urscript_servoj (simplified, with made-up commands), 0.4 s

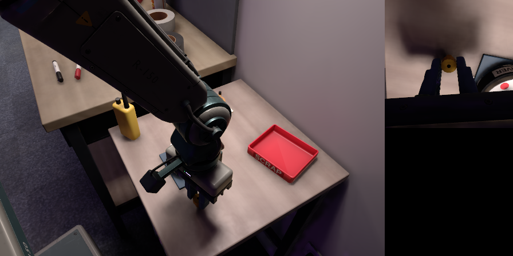R joints 41 32 18 118 -17 33 -16, 457 -194 35, 0 1 -100, -8 100 1, 20. Torso joints 361. Base. Camera 281 -396 511, 44 53 -73, 75 -66 -2
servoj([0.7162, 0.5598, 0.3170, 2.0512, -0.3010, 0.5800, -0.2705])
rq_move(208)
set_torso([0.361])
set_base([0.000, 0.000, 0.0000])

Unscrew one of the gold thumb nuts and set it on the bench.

servoj([0.7076, 0.5619, 0.3074, 2.0603, -0.3057, 0.5578, -0.2560])
rq_move(255)
set_base([0.000, 0.000, -0.0001])
